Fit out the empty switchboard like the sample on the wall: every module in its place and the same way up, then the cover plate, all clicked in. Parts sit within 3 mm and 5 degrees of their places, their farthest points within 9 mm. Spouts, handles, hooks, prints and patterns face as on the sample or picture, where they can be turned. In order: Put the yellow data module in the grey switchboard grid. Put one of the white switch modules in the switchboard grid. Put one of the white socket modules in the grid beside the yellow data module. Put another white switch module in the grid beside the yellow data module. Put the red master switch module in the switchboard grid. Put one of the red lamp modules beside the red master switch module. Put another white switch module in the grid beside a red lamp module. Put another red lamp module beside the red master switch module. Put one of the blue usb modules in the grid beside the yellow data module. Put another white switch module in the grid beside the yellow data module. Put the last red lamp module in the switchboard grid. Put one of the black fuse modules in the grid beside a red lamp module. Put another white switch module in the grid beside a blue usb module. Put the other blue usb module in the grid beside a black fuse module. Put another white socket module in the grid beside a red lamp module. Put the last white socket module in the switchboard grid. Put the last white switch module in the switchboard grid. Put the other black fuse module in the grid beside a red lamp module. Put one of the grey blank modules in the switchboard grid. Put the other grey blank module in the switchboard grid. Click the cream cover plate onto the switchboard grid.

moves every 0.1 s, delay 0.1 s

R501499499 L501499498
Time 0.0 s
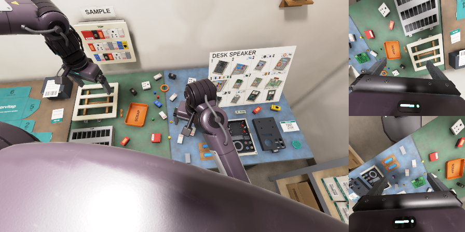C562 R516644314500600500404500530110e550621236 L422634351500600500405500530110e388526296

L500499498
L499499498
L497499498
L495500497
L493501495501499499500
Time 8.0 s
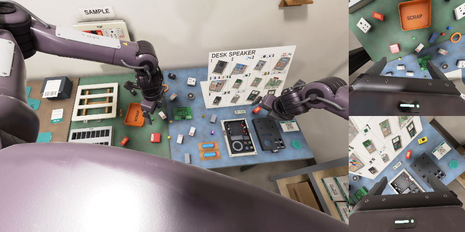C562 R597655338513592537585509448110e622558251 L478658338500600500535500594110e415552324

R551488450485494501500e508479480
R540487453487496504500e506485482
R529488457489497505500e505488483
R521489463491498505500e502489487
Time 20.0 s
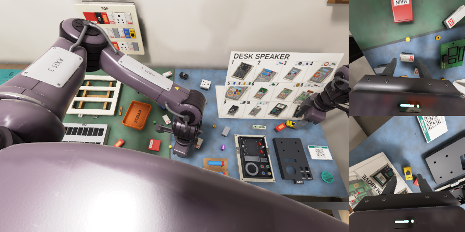C562 R633664331500600500452500412056e612557268 L508665300500600500536500593055e447565329

R499498498500536500500
R498499498500543500500
R498499499500547500500
R499499499500547500500
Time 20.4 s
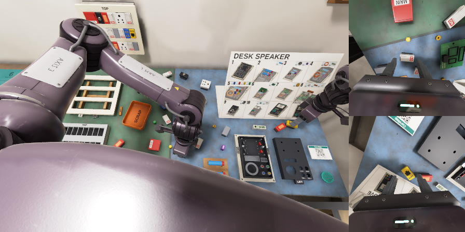C562 R633665331500600501415500448056e613560267 L508665300500600500536500593055e447565329

R498499499500546500500
R499498498500545500500
R498498498500536500500e497504504
R498499498500525500500
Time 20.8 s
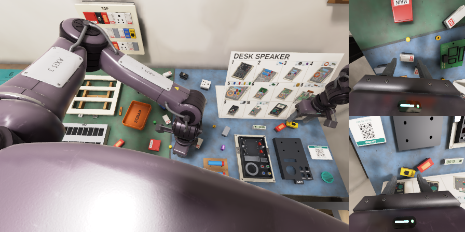C562 R633665331500600500401500516056e612564266 L508665300500600500536500593055e447565329

R498498499500513500500
hold
hold
hold
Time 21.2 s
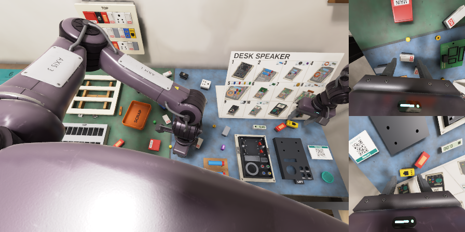C562 R633664331500600500408500539056e612564266 L508664300500600500536500593055e447564329

R497507496 L499508499
R496515494 L499515499500501501500e505505499
R496517495 L499517499e506506498
R498513498 L499514499e503506498
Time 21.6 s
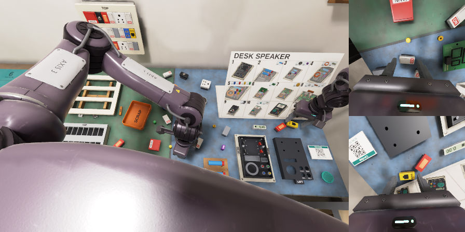C562 R632669330500600500408500538056e612566266 L508669300500600500536500593055e448566329

R498507499 L499508499
R498501499 L499502500
hold
hold
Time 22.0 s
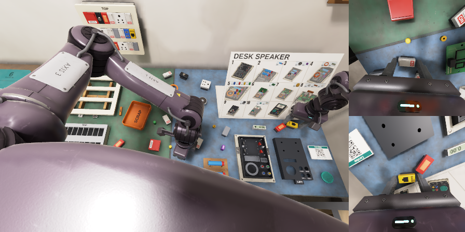C562 R632673330500600500408500538056e610568267 L508672300499600500537500593055e449568328

hold
hold
R498498499500500500460 L498499499500500499460
R498498499500500500460 L498499499500500499460
R498498498500500500460 L499500499500500500460
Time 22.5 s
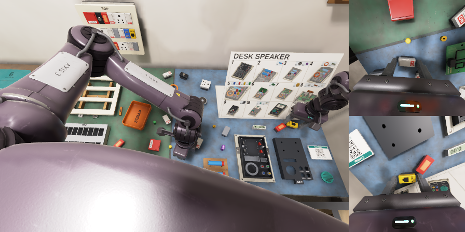C562 R632672330500600500408500538056e610568267 L508672300500600500536500593055e449568328

R498499498500500500460
R499499498500500500490 L499499499500500500460
R499499499500500500490 L499499500501500500490
R499499499500500500490 L499499500501500500490
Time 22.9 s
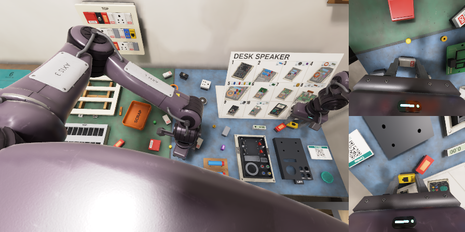C562 R632672330500600500408500538044e610568267 L508672299500600500537500593043e449568328

L499500499500500500490
hold
hold
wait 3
R498490498501499499500 L499492500
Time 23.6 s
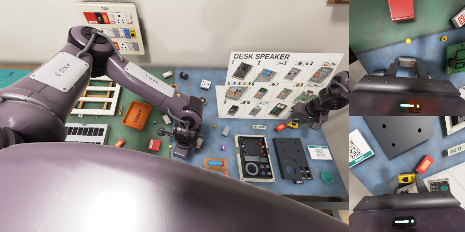C562 R632672330500600500408500538044e610568267 L508672300500600500536500593043e449568328

R497480498501497499500 L499483500500501500500
R495467498500492500500 L497471501500507500500
R488460497499486501500 L493462504500513500500
R479461496500482500500 L487463511500516500500
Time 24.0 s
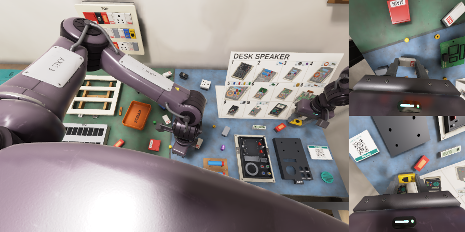C562 R631662330500600501404500530044e614564263 L507663300500600500543500590043e447564329

R470469494500481500500 L481470517500517500500e478472503
R461480494499482500500 L474478524500517500500
R453488494500482500500e502493499 L469486529500518500500
R448494493500482500500 L465493533500517500500
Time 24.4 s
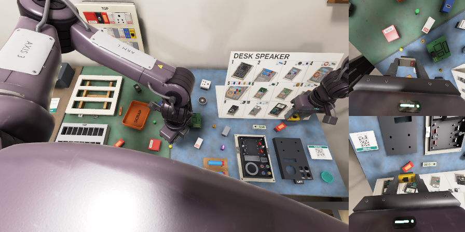C562 R617651328500600500400500502044e619557258 L498651309500600501565500576043e437552331

R446497492500482500500 L464497535500516500500
R445499492500483500500 L464499535500516500500
R446500492500483500500 L464500535500516500500e469490488
R446500492499482500500 L464500535500516500500e474491488
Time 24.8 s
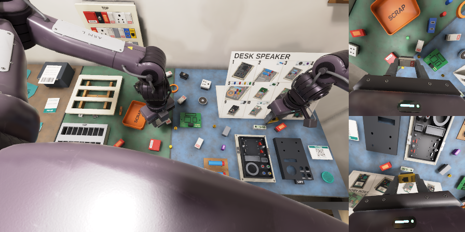C562 R594650324500600501403501475044e619556259 L483650325500600500582500557043e419547326

R446500492499483500500e487497521 L464499535501516500500e476493488
R445499492500483501500e485493523 L464500535501516500500e480496488
R446499492500482501500e483495524 L464501534500516501500
R446499492500483500500e479500525 L468502531500515501500e488504491
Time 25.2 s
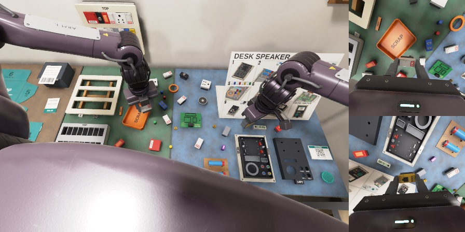C562 R570650321500600500414500450044e614555267 L467650341500600500593500536043e408543320

R447499492500483500500e475495528 L474503526501513500500e490507493
R447500492500483500500e473494528 L483505516501510500500
R447500491500483500500e469501527 L491505507500509500500
R447499491500482500500e466502526 L497503502500517500500
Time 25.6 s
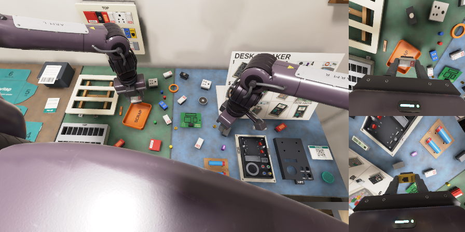C563 R546650318501600500430501429044e604553278 L457652350500600500598500519043e403545316

R448500492500482501500 L500501499501527500500
R452502492500483501500 L501499498501538500500e501503501
R459504493500485500500 L501498499500546501500
R473506495500489500500 L501499499500549501500
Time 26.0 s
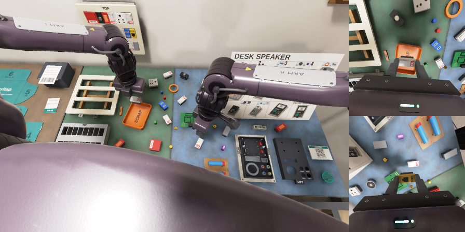C563 R524651315500600500451500413044e589555288 L457653351500600501596500472043e403545316

R487506497500492501500 L501499499500550500500e503501502
R496503498501484501500 L502499498500550500500
R500500499501473500500 L502498498500549500500
R501499499500462500500 L501498499500549500500e501503501
